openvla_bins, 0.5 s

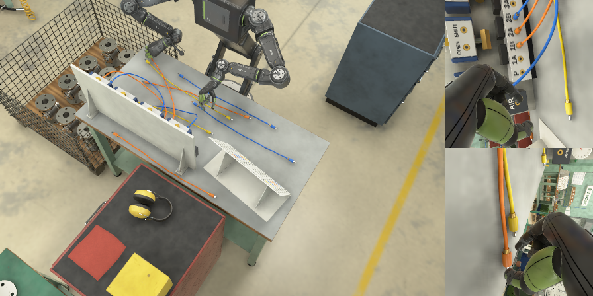R -436 -565 2255, -62 -7 78, -59 70 -40, 18, tips 15 24 125, 15 70 126, 6 44 75, -10 40 66, -22 39 59. L -73 -210 1950, 13 96 25, 98 -17 12, 18, tips 15 -24 125, 15 -70 125, 7 -43 74, -10 -40 66, -21 -39 59. Base. Camera 2550, 3 -48 -88

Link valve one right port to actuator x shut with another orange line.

128 133 137 129 128 129 46 128 128 128 128 128 128 128 128 128 128 128 128 128 128 128 128 128 128 128 128 128 47 128 128 128 128 128 128 128 128 128 128 128 128 128 128 128 128 128 128
